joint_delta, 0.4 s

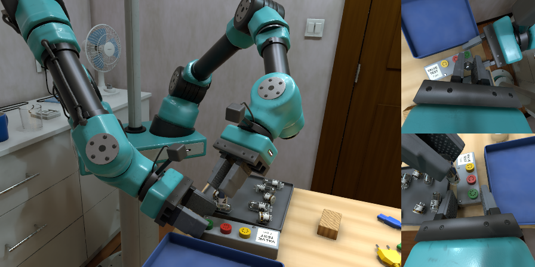R joints 1 48 89 96 29 -139, 745 -88 923, 64 65 -41, 72 -70 0, 49. L joints -9 52 83 -142 -36 -97, 753 -57 988, 19 -68 -71, -96 -27 0, 17. Camera 1161 -317 1253, -84 43 -34, 45 89 4

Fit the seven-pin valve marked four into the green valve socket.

R500500500500500500490 L482529477503516515483
